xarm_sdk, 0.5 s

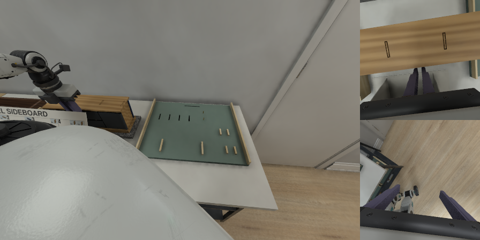R 329 -380 1121, 0 0 -100, -42 -91 0, 128. L 135 688 948, 8 6 -100, 63 -78 0, 12. Base. Head 43 45. Camera 129 56 1361, 52 48 -71, 68 -73 0
right.set_servo_cartesian([329.3, -380.0, 1120.8, 180.0, 0.0, -25.0])
right.set_gripper_position(850)
left.set_servo_cartesian([134.7, 687.6, 947.9, 179.7, -5.7, 39.0])
left.set_gripper_position(80)
base.move(0.0, 0.0, 0.0)
head.move(43.0, 44.9)

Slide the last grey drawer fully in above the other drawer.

right.set_servo_cartesian([329.6, -380.1, 1120.7, 180.0, 0.0, -25.0])
left.set_servo_cartesian([121.0, 677.2, 1028.2, 179.7, -0.2, 39.0])
left.set_gripper_position(346)
head.move(42.9, 44.9)
